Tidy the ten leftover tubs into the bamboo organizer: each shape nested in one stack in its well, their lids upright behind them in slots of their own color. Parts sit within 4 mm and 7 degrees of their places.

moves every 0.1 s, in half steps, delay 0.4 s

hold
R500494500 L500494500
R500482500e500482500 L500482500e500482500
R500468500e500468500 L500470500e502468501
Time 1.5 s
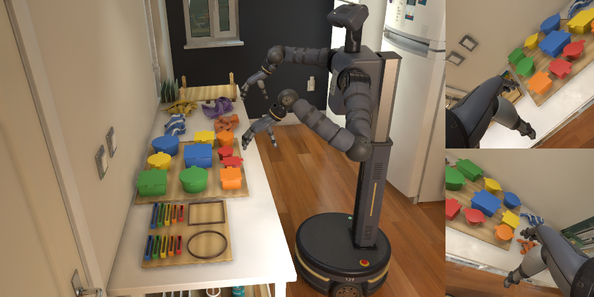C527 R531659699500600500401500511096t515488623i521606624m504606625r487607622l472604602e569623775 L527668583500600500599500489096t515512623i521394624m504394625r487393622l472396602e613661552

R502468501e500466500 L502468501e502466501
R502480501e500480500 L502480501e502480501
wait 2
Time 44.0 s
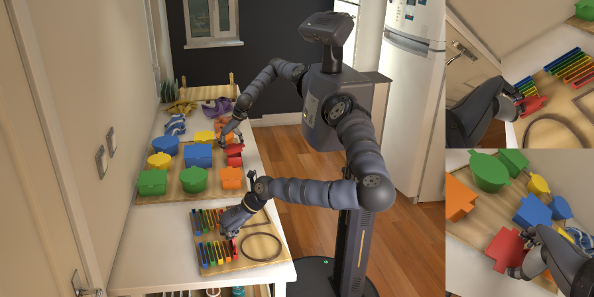C527 R501701653522598501403522495069t514506625i521590625m504590625r488583622l473585609e561626717 L495703492500599516599497516000t515461624i524450625m506450625r490457556l478458551e586636444

Rt505545490
Ri498470496
R497498497
R493490478494506504500 L501504498499498502500
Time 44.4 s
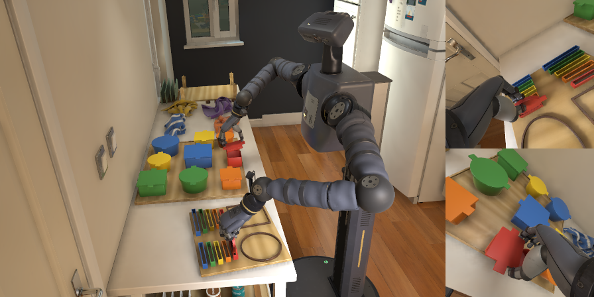C527 R501698652523597501403523495068t513506625i522590625m504590625r488583622l473585609e561626717 L495703492502599517599495516000t515461624i524450625m506450625r490457556l478458551e585636444

R486482456486512508500 L503508497
R480474439479516509500e471510491 L501508496501498498500
R476466427477518511500 L501508498502498494500
R476464421476520512500 L498506499
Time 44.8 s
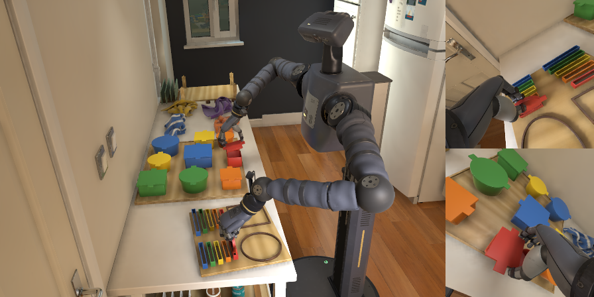C527 R501698652523597501403523495068t514506625i522590625m503590625r488583622l473585609e561626717 L495703491502599517599495516000t515461624i524450625m506450625r490457556l478458551e585636444

R477466419476520512500 L498504499t504468484i494517491m499513492
R477466419474520512500t506545490 L500504500t501488496i498506498m500505498
R477464419474520514500 L498504499t500501500i500499500m500499500
R477466419474520514500 Lt500502500i500497500m500498500
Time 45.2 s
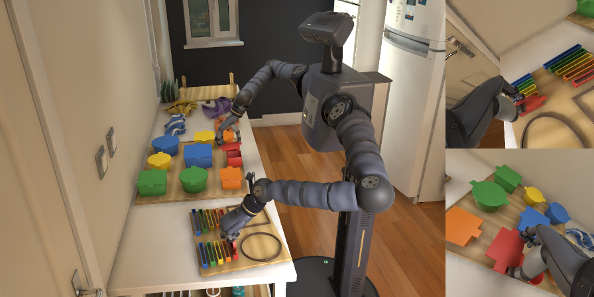C527 R497692639515598486401516503068t514506625i522590625m503590625r488583622l473585609e555628715 L496705491503598517598494518000t515461624i524450625m506450625r490457556l478458551e585637444

R475468418474520512500 L496504500t500502499i500496500m500496500
R475468418474520512500 Lt500503499i500495500m500495500
R477466419476520512500e437538440 Lt500506500i500491500m500491500r500501502l501502503
R479466420476520512500e438536432 L500498500m500493500r500502506l501503504
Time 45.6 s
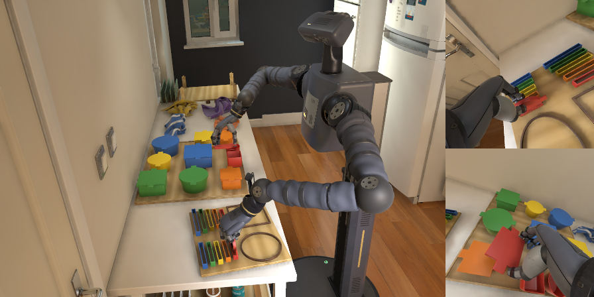C527 R492684621502594466402508516068t515506625i522590625m503590625r488583622l473585609e544635709 L496705491503598517598494518000t515463624i524449626m506449626r490457556l478458551e585637444

R479466420474520512500e444538428 Lt500501501i499495500r500501504l500502504
R478468421476520512500e449540425 L500494500t500498501r500501503l501502503
R480472427479518511500e454536423 L500490500r500500502l501502503
R485478443482514508500 L500482500l501501503
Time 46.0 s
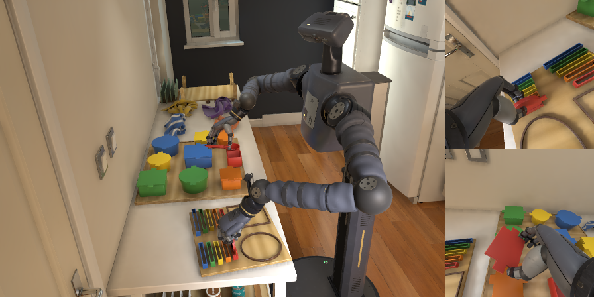C527 R486677602488586450405504530068t516506625i521590625m503590625r488583622l473585609e531644698 L495705491503598517598493518008t515467623i524444625m506444625r490457556l478458551e584638445

R491484462487510506500 L500474500r500500502
R496492482494506504500 L501456503r500500502
R500498496 L499442508499498497500t500504500i500497500m500496500r500500502l500500501
L490436528504490489500t500508500i500492500m500492500r500500502
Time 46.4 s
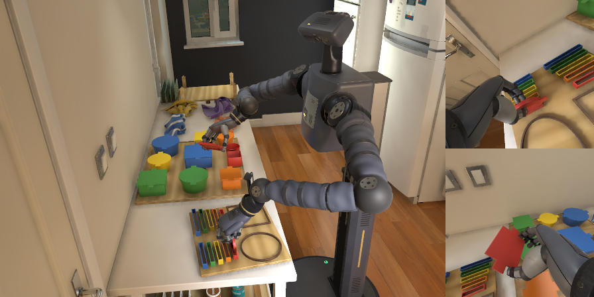C527 R481669585473574439410502543068t516506625i521590625m503590625r488583622l473585609e519652682 L495704491503598517598494518014t515468625i523439625m506439625r490459561l479461556e584637445

Rt503546490m502485498 L477438551509482482500m500492500l500499501
L470444564510478478500e414528524
L469448565511476476500r500501501
L471448566512476474500
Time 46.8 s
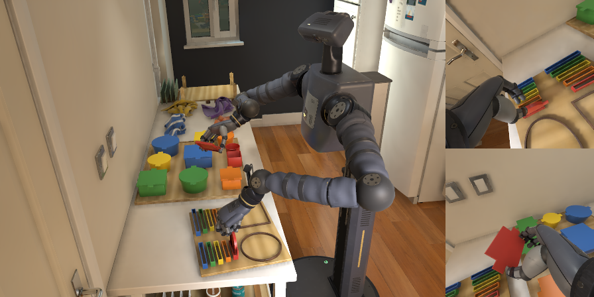C527 R479667579467569436412502548068t516506625i521590625m503590625r488583622l473585609e517655675 L495695491504598517598493518015t515468625i523438625m506438625r490459564l479462558e585634444

L473448567514476475500
L473448567513476477500
L473450567511476476500
L473450567511476476500
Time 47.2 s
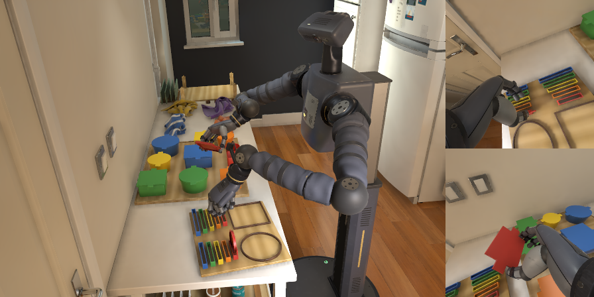C527 R479667579467569436412502547068t516506625i522590625m504590625r488583622l473585609e517655676 L490683504515595526592477532029t515475625i523431625m506431625r490459565l479461559e568640449

L473450567511476476500e423474552
L474450565511476476500e432450545
L474450565511474476500e440436542
L474450565513474477500e449436541
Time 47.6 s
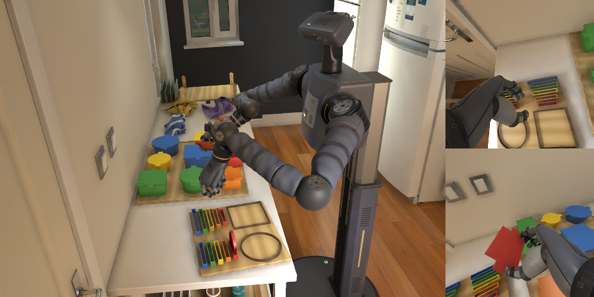C527 R479667579467570436412502547068t516506625i522590625m504590625r488583622l473585609e517655676 L484671519526588539579457545030t515475625i523431625m506430625r490460566l479461559e548642459

L474450565513476477500e454440545
L474450565513476477500e455450552
L476454566511476476500e458452555
L486472567510480480500e467468549
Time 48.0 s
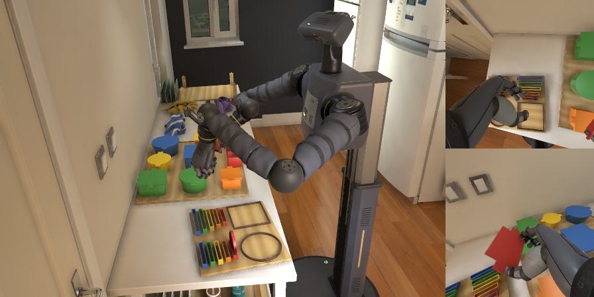C527 R479667580467570436412502547068t516506625i522590625m504590625r488583622l473585609e517655676 L478660534533579552560440554030t515475625i523431625m506430625r490460566l479461559e533633469

L496492567507484486500e476490540
L508512554505490493500
L513520535
L509516516
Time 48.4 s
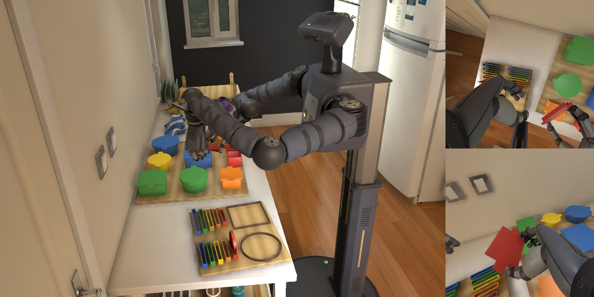C527 R479667580467570436412502547068t516506625i522590625m504590625r488583622l473585609e517655676 L473649549535568565537427557030t515475625i523431625m506430625r490460566l479461559e523621480

hold
hold
hold
L506512517496504499500
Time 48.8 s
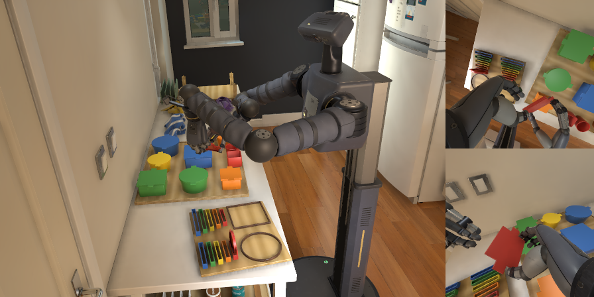C527 R479667580467569436412502547068t516506625i522590625m504590625r488583622l473585609e517655676 L473650561534563570528422557030t515475625i523431625m506430625r490460566l479461559e519621487

L511524534494506498500
L514528537
L515524529497502501500
L510514514
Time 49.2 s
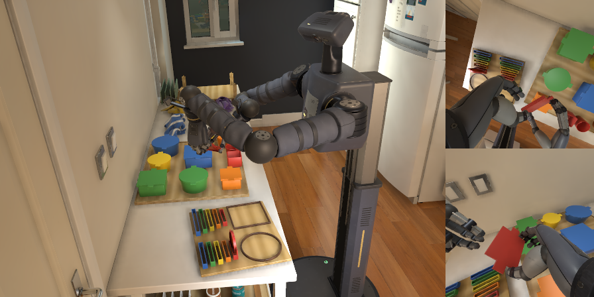C527 R479667580467569436412502547068t516506625i522590625m504590625r488583622l473585609e517655676 L474651562534563569528423557030t515475625i523431625m506430625r490460566l479461559e519621487

hold
hold
Lt500494500i500504500m500504500
Lt500493500i500505500m500505500
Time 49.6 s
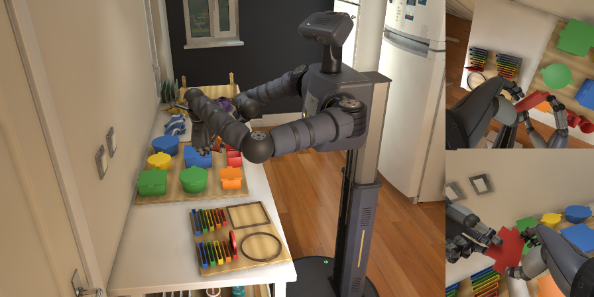C527 R479667580467569436412502547068t516506625i522590625m504590625r488583622l473585609e517655676 L477656569537565566529424558030t515475625i523431625m506430625r490460566l479461559e517623491

Li500505500m500505500
Lt500494500i500505500m500505500
Lt500495500i500505500m500505500
Lt500495500i500505500m500505500
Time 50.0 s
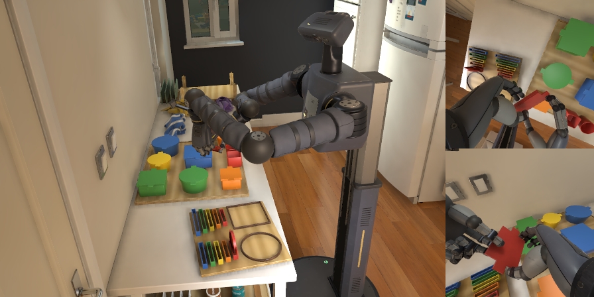C527 R479667580467569436412502547068t516506625i522590625m504590625r488583622l473585609e517655676 L477656569536565566529424558025t515473625i523433625m506432625r490460566l479461559e517624491

Lt500494500i500505500m500505500
Rt502546490i498470496 Lt500494500i500505500m500505500
Lt500494500i500505500m500505500
Lt500495500i500506500m500506500
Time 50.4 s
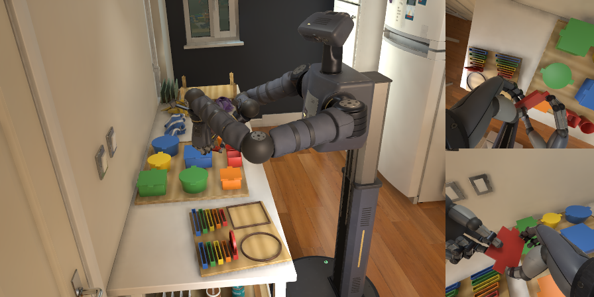C527 R479667580467569436412502547068t516506625i522590625m504590625r488583622l473585609e517655676 L477656569536565566529424558012t515466625i523439625m506439626r490460566l479461559e517624491

Lt500498499i500503500m500506500
Lt502482493i498508497m500507496r500500499l500500499
Lt504465481i496515492m499513491r500500497l500500497
Lt507454470i495521488m498518486l501500497
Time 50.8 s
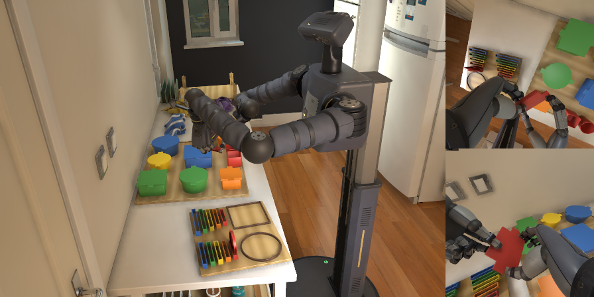C527 R479667580467569436412502547068t514506625i521590625m504590625r488583622l473585609e517655676 L477656569536565566529424558001t515461625i524444626m506444626r490460566l479461559e517624491

Lt507456472r500500497
Lt507458473m497520488r500500497l501499498
Ll500500498
Rt505546490m502484498 Lr500500497l500500498
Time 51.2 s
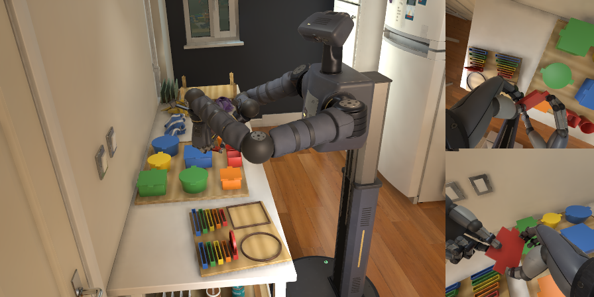C527 R479667580467569436412502547068t514506625i521590625m504590625r488583622l473585609e517655676 L477656569537565566529424558000t515458624i523446625m507446625r490460564l478461558e517624491

Lr500500497l500500498
hold
Lr500499498l500499498
Rt503535494i498477498m501488498
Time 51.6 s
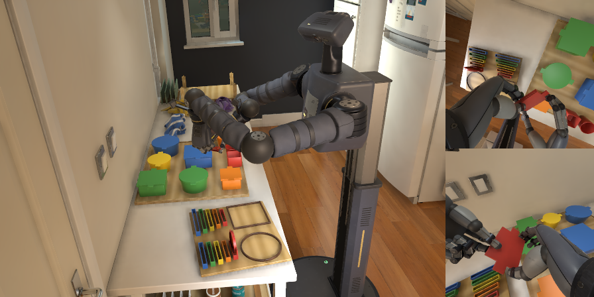C527 R479667579467569436412502547068t514506625i521590625m504590625r488583622l473585609e517655676 L477657569537565566529424558000t515458624i523446625m506446625r490460561l479460555e517624491

Rt501512500i499492500m500496500
Rt500499500i500501500m500501500r500501500l500501500 Lr499499499l500499499
Rt500498500i500502500m500502500r500503500l500502500
Rt500498500i500503500m500503500r500504500
Rt500497500i500504500m500504500r500505500l500504500 Lr500499499
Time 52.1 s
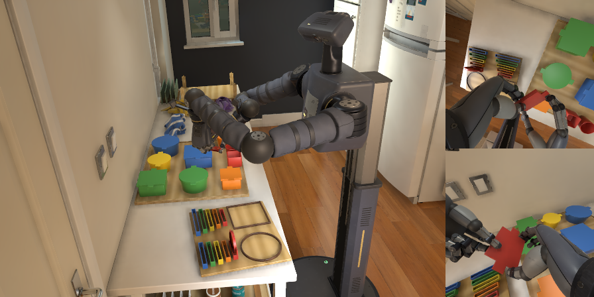C527 R479667580467570436412502547069t515506625i521590625m505590625r488583622l473585609e517655676 L477656569537565566529424558000t515458624i523446625m506446625r491459558l479459552e517624491

Rt500489499i500508500m500510500r500514500l500513496
Rt500491500m500507500r500513500
Rr500510500
Rt500499500
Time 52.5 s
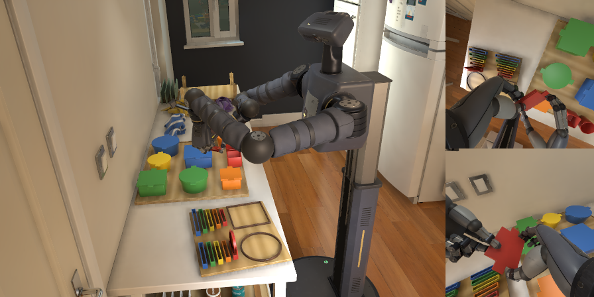C527 R479667580467570436412502547075t515502625i521593625m505593625r488586622l473587609e517655676 L477656569537565566529424558000t515458624i523446625m506446625r490459557l478459552e517624491

Rt500501500l499502499
hold
hold
hold
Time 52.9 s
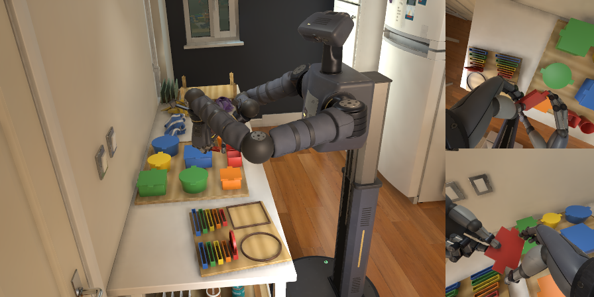C527 R479667580467569436412502547092t515493624i521600625m504600625r488599622l473598606e517655676 L477656569536565566530424558000t515458624i523446625m506446625r490458556l478459551e517624491

R501496503
R509484516
R517472530502498501500t500496499i500504500m500504500r500505500l500505497 L499502497
R522484538510494497500 L494510483500504500500
R522504538518488496500 L488520468501510503500
R519526530526482495500l499504498 L490526464501518509500
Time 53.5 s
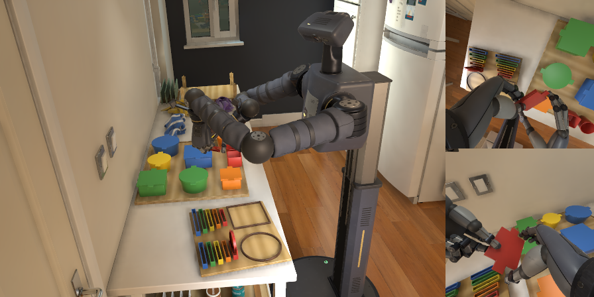C527 R479666580467569436412502547091t515494624i521600625m504600625r488600622l472598606e517655676 L477656569536565566529424558000t515458624i523446625m506446625r490458556l478459551e517624491

R518540521530480494500e509480527 L495530468500526513500
R516546519530480494500 L500530472499532515500
R516546521530482494500 L501530475499534515500
R515546523530482494500 L501530475499532515500
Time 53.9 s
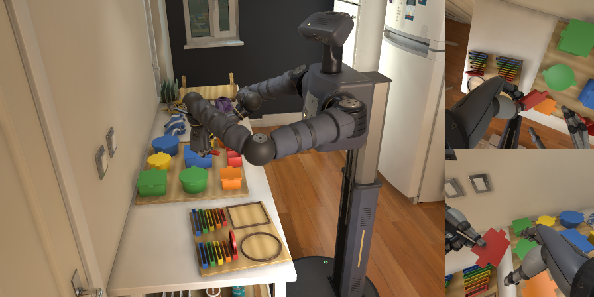C527 R484665588472576441409499542096t515490624i521604625m504604626r488605622l473599605e519651683 L475659564539566565534424556000t515458624i523446625m506446625r490458556l478459551e518625489

R516546521530480494500 L501530475499532515500
R516546519530480494500 L502528473499532515500
R516546519528482493500 L502530473499532515500
R516548519528482493500e497494501 L501530475501532515500
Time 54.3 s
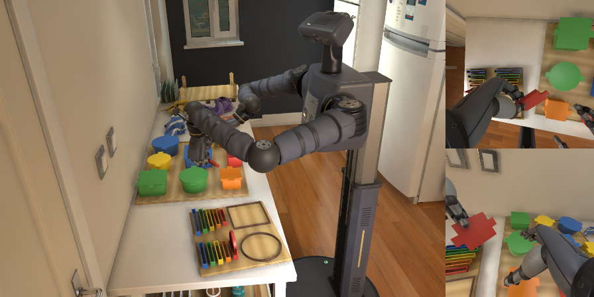C527 R488676593484589457404496527096t515490623i521604625m504604626r488605622l472603603e521648687 L475666558546570554554429546000t515458624i523446625m506446625r490458556l478459551e521628485

R516548519530480494500 L502530473499532515500e517508477
R516546519530482494500 L506540468500530513500e521510473
R515542518526484495500 L506548460500526511500
R512532513521486495500 L510552455500518506500
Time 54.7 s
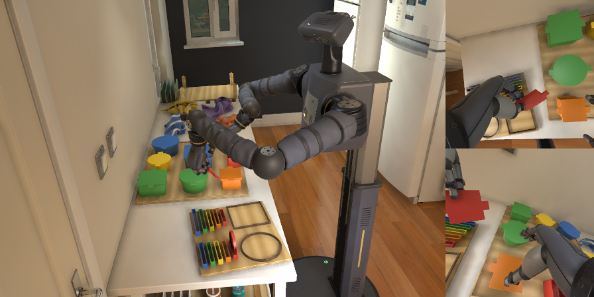C527 R492686598493597475401496512096t515490623i521604625m504604626r488605622l472603603e522647688 L475673551550576542571437531000t515458624i523446625m506446625r490458556l478459551e524631480

R508522507514490497500 L511552453500508504500
R505512504507496498500 L512552455
L513550460
L511542466
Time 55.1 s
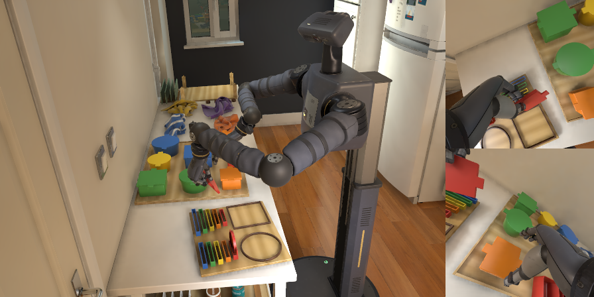C527 R495696603499600495400499498096t515490623i521604625m504604626r488605622l472603603e522647688 L476682543551581531581443515000t515458624i523446625m506446625r490458556l478459551e528634475

L508532473
L504518484
hold
hold
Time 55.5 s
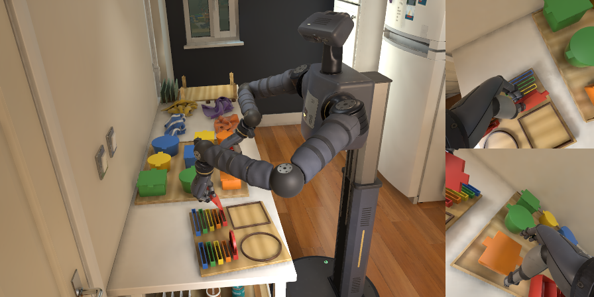C527 R496698604500600500400500495096t515490623i521604625m504604626r488605622l472603603e521648687 L479694534550581530582444513000t515458624i523446625m506446625r490458556l478459551e535639469

hold
R500514500 L501498503496500505500
R500528500 L501498503495500507500
R500534500 L506504502498500506500
R502532501 L508512501
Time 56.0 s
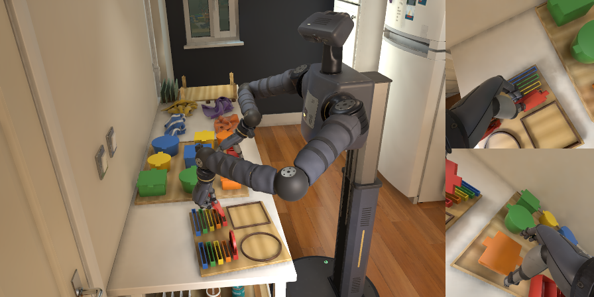C527 R496698604500600500400500495096t515490623i521604625m504604626r488605622l472603603e521648687 L480697531550581530582444513000t515458624i523446625m506446625r490458556l478459551e538640467

R500530500 L510516502
R501524498 L508514501
R502514501 L506512500
L506510502
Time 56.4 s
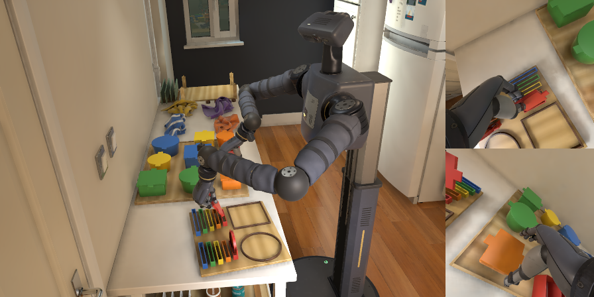C527 R496703604500600500400500495096t515490623i521604625m504604626r488605622l472603603e522650687 L480697531547584528584448514000t515458624i523446625m506446625r490458556l478459551e538640466

L504506501
hold
Rt500508501i500494501m500496500r500497500l500497502
Rt500514501i500486501m500489500r500489500l500491505
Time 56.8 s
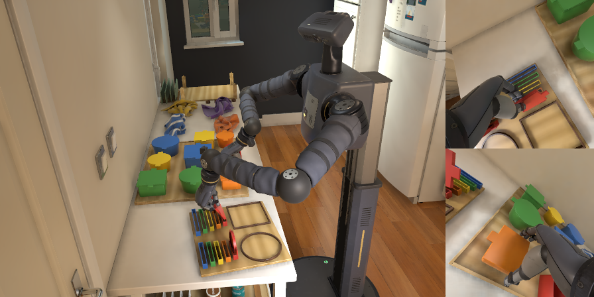C527 R496708604500600500400500495096t515490623i521604625m504604626r488605622l472603603e523652687 L482700531547584529584448514000t515458624i523446625m506446625r490458556l478459551e539642466

Ri500487500m500489500
Rt500501500i500501500m500495500r500494499l500495502 L504504501
Rt500520502i499494502m500499500r500499500l500501500
Rt501539499i499483502m500494500r500497500
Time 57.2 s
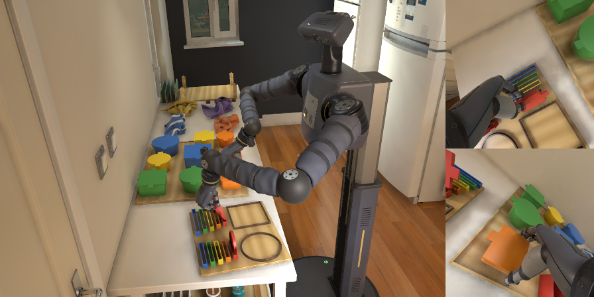C527 R496708604500600500400500495092t515494624i521600626m504602625r488603622l472601604e523652687 L482701532547584529584448514000t515458624i523446625m506446625r490458556l478459551e539642466

Rt502553494i499473501m500489500r501494501
Ri499472501m500486500
Rt502549493i499471501m500484500
Rl500499500
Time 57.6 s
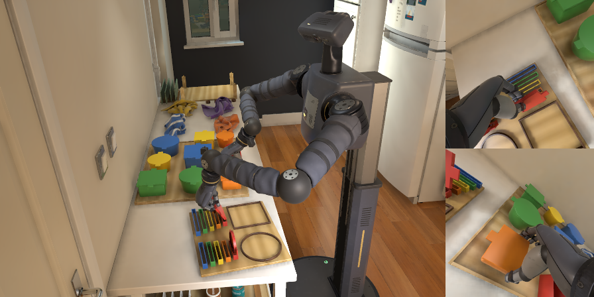C527 R496708605500600500400500495086t516497624i521598626m504598625r487597622l472593608e523652687 L482701532547584529584448514000t515458624i523446625m506446625r490458556l478459551e539642466

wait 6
R506500524 L501500503500512500500
R514502548e532478546 L498498506500520500500t507459474m498521487r500499499
R519504563e543472557 L498498506498516506500
R519504563e546472553 L499498504496508516500
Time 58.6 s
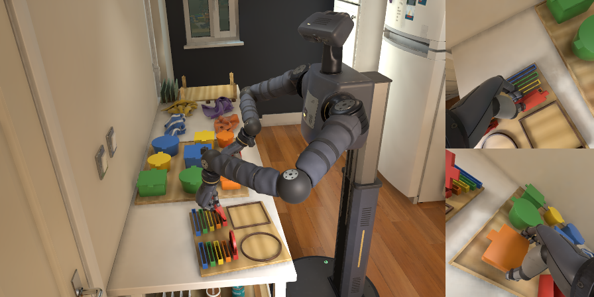C527 R496708604500600500400500495084t516500625i521598625m505599625r487597622l472594607e523652687 L482701532547584528584448514000t515458624i523446625m506446625r490458556l478459551e539642466

R523504543t500549493 L500500500496502522500
R522504521 L501500496495500526500
R512502507501500492500 L506498496495500530500e526494476
R506502502502500484500 L511498498496498533500
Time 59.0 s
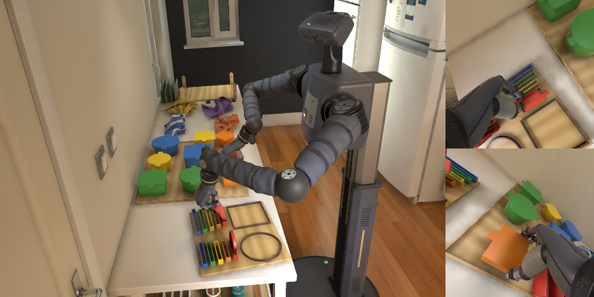C527 R498708613500600500400500495084t516500625i521598625m505599625r487597622l472594607e529648695 L482701532548585523586450506000t515458624i523446625m506446625r490457556l478459551e538642466

R502500501501498479500i499468501m499482500r502495500 L518498498498496533500
R502498501502498477500 L522498498498494533500i495523488m498519488
R502498501502500477500 L522500498496494528500
R500494500500500477500r502495500 L520502499495494526500
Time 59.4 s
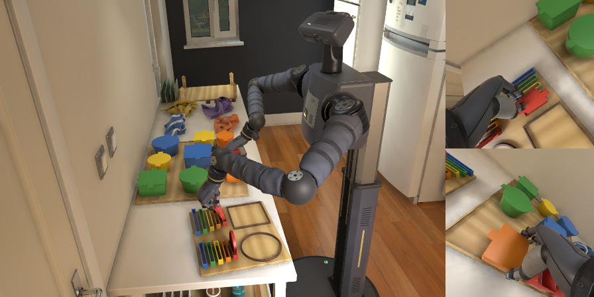C527 R502708619502600500400502495084t516501625i522599625m505600625r487595622l472594607e534645700 L482701532531593519594467507000t516458624i523445625m506447625r490457556l478459551e543641463

R498482499500498483500 L517504500492492521500
R498466499501498492500 L516504497491492514500
R496456499 L508502495490492505500
R496456499 L504502495487494495500
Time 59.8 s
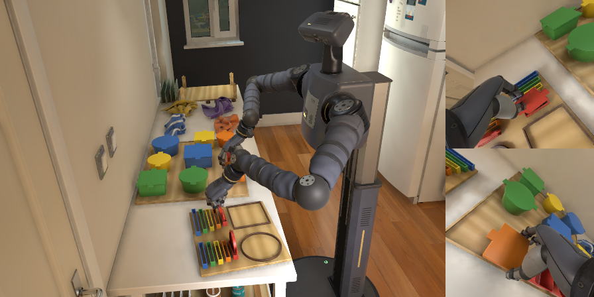C527 R502707619515599501401515495084t516501625i522600625m505600625r487593622l472594607e532643699 L486700532509598518599489511000t516458624i524445625m507447625r490457556l478459551e550643458

R498474499 L499502502482498491500
L496504511478498492500
L496504516474498495500i495521489m497521486
R500498500 L498506516476500495500e454502538
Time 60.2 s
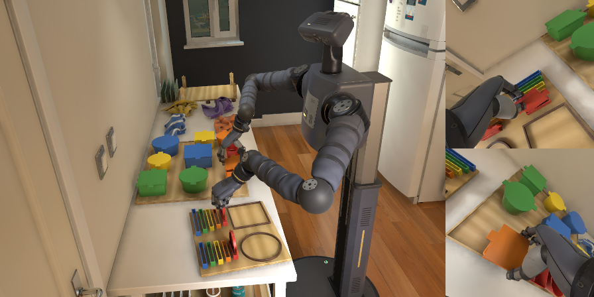C527 R501700619522598501403522495084t514501625i522599625m505600625r487592622l472594607e531640699 L489701531499599512599499516000t516458624i524446625m507447625r490457556l478459551e552645458

L498506512486500497500
L500506506
R501500498 L499506502504500501500
L500504500507500503500
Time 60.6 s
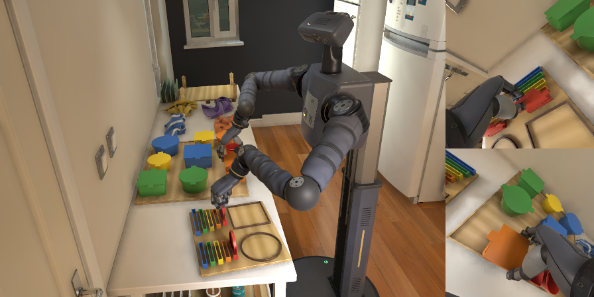C527 R501697619522597501403522495084t514501625i522599625m505600625r487592622l472594607e530639700 L489702532504600497598496519000t516458624i524446625m507446625r490457556l478459551e544646464

Rt503547493i498468501r503496500
hold
L499500502
hold
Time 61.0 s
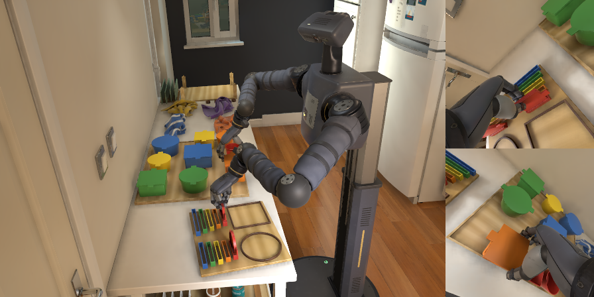C527 R501697619522597501403522495084t514501625i522599625m505600625r487592622l472594607e530639700 L488703534505600492598496519000t516458624i524446625m507446625r490457556l478459551e540647467

hold
hold
R493494497503498510500 L503502499503500499500
R483486494503494520500e492496493 L503504499504502500500
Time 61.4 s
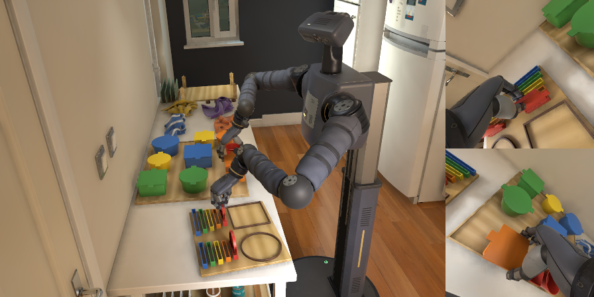C527 R501697619522597501403522495084t514500625i522599625m505600625r487592622l472594607e530639700 L488703534505600494598497519000t515458624i524446625m507446625r490457556l478459551e541647466

R476480489505492527500e488496491 L503506499503502497500
R473478486506490534500t504548492i497468500r502497500 L500506500501500496500
R471480485508490537500
R471480487508490537500 L500504500501500498500t504468483i496516493m498516491
R473480488508490535500r503499500 Lt501488496i499506498m499506497
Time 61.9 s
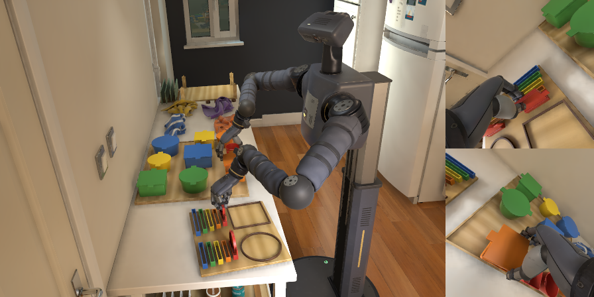C527 R499696618515599503401515493084t514500625i522599625m505600625r487592622l472594607e529638699 L489704534505600496598496518000t516458624i524446625m507446625r490457556l478459551e542647466

R473478488508490535500 L498500499t500501500i501499500m500499500
R471480487508490537500 Lt501502500i501498500m500498500
R469480486508488537500 L498502499t500503500i500497500m500497500
R471482487508488537500t503548493r503497500e495504492 L498502499t500503500i500496500m500496500
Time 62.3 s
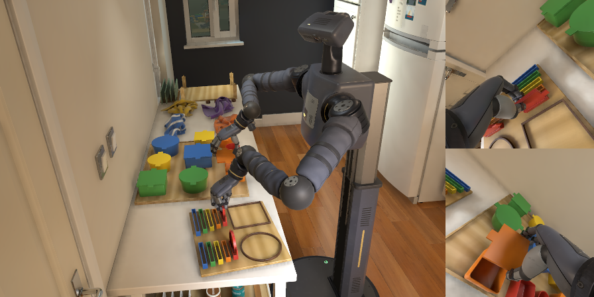C527 R492691616488599508402489486084t515500625i521599625m504599625r487592622l472594607e527640696 L489705534507600497598494518000t515458624i523446625m507446625r490457556l478459551e542647466

R470482489506490536500 L497500501t500508499i501494500m500494500r500500503l500501502
R470482489506490534500 Lt500506500i500497500m500496500r500501504l500502505
R472484490507490533500t502548493r503499500 L500498500t500504500i500499500r500502507l500501504
R478486490505492527500 L500494500r500501504
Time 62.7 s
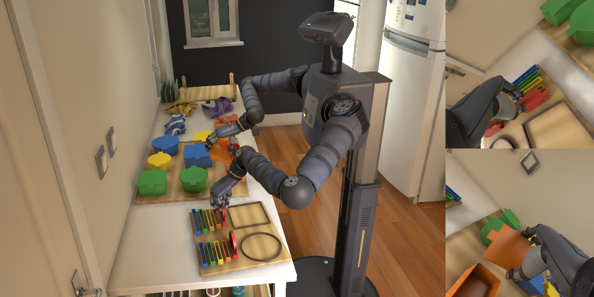C527 R484686613461591512409465477084t516500625i521599625m504599625r487592622l472594607e526642694 L488705534507600497598493518002t515461625i523443625m507444625r490457556l478459551e542647466

R485490494504496518500 L500490500r500499503l501501503
R493494497503498510500 L500482500r500500502
L502472501l501501503
L502458501r500500502
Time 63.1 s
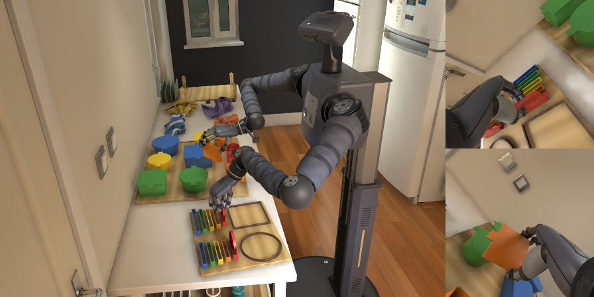C527 R477682610438578512424444468084t516500625i521598625m504599625r487592622l472594607e525644693 L488705534507600497598493518013t515467624i524439625m507439625r490458560l478460555e542647466

L502448507501500498500t500504500i500495500m500496500r500500502
L506450536506502489500t500508500i500491500m500492500r500501501l500500501
L511456568513502481500r500501501e456486537
L505464585515504476500e448488549
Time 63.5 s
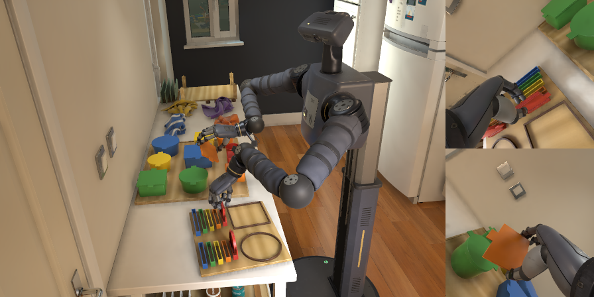C527 R475680609431571512430438465084t516500625i521598625m504599625r487592622l472594607e525645692 L488701534507600497598494518013t515468624i524440625m507439625r490459564l479461558e541645466

Rt501548493i499469501r503498500 L495468588517504472500
L480470582519504471500
L466470573519506471500
L458470568519506471500
